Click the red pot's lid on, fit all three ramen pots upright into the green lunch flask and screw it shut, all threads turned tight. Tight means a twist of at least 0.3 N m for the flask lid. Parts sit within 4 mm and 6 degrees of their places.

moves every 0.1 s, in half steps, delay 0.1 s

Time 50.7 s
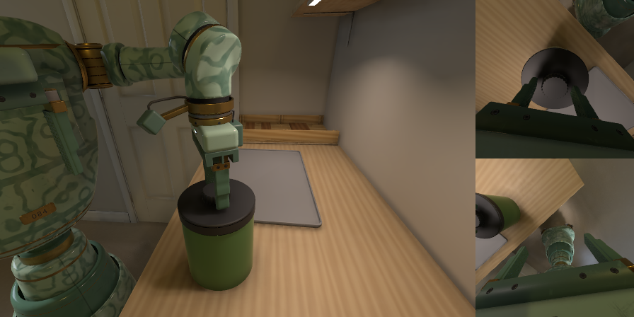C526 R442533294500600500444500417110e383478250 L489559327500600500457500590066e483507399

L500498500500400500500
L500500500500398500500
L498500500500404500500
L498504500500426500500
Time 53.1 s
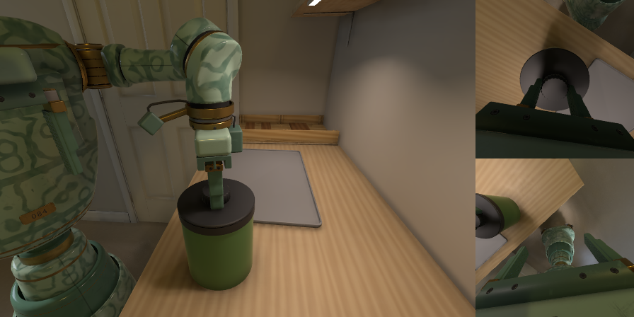C526 R441533294501600500444500417110e383478250 L489560327500600500507500600048e483512399

L500512502498610498500
L500514502500610500500
L500514500500610500500
L500516500500608500500
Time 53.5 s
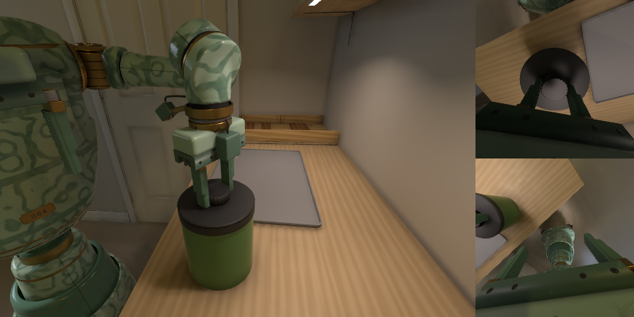C526 R441533294501600500444500417110e383478250 L489561327500600500571500570048e483516398

L500518500500610500500e493548493
L500518500500600500500
L500520500500584500500
L498520500500566500500
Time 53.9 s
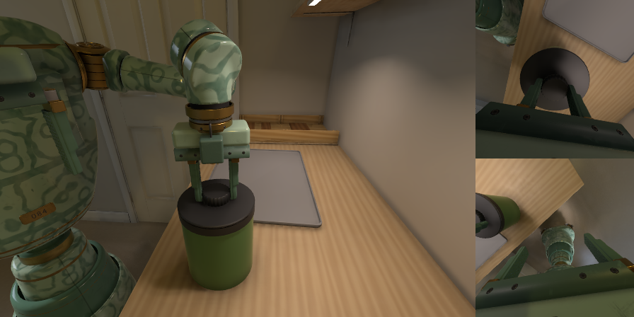C526 R441533294501600500444500417110e383478250 L489561327500600500600500501048e482523397

L498520500500552500500
L500520500500544500500
L500520500500538498500
L498520500500532498500
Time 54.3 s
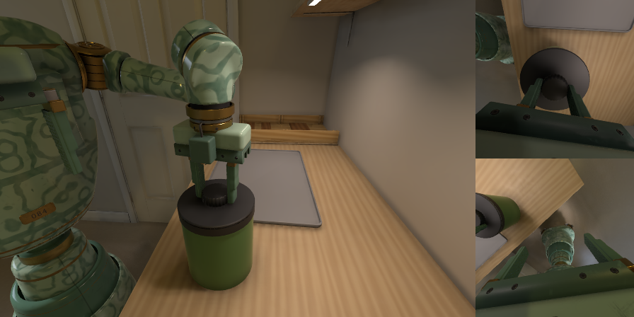C526 R441533294501600500444500417110e383478250 L489561327500600500594500466048e481526396

L500520500500528500500
L500520502502520500500
L498520502502512500500
hold
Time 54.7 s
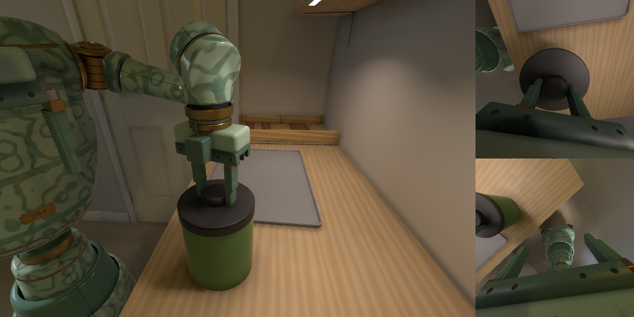C526 R441533294501600500444500417110e383478250 L489561327501600499588499453049e481528396

hold
L498508502502502502500
L496498503502500502500
L496496503
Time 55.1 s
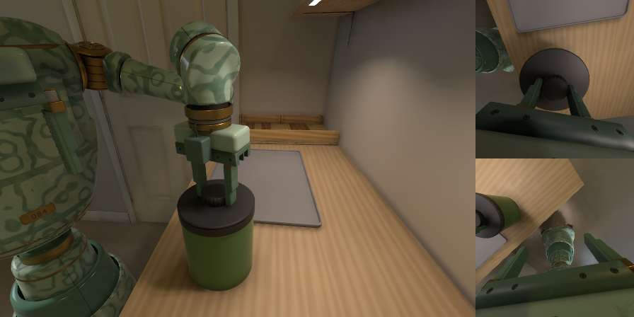C526 R442533294501600500444500417110e383478250 L489561327501600499588499452048e481528396

hold
hold
hold
L498496502503500504537
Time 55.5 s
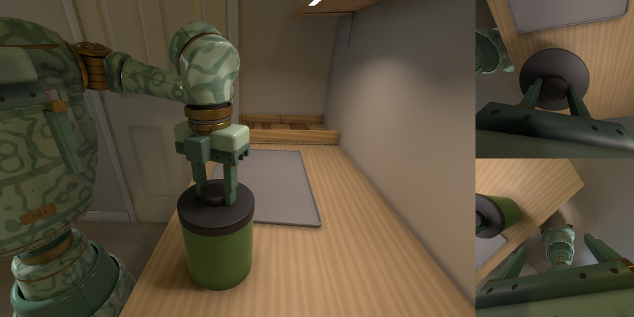C526 R442533294501600500444500417110e383478250 L489561327501600499588498452048e481528396

hold
hold
hold
L498498500
